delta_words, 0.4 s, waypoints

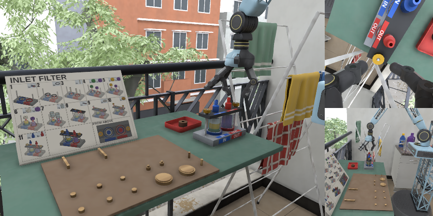R 320 200 1001, 0 100 0, -88 0 47, 41, tips 0 -33 176, 30 124 158, 0 31 178, -30 123 159. Base. Camera 386, 0 27 96, 100 -2 0

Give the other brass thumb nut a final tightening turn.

R left 125 up 15 near 93 ccw 17 close 1t500499500i500501499m500500500r500502498 B500500500
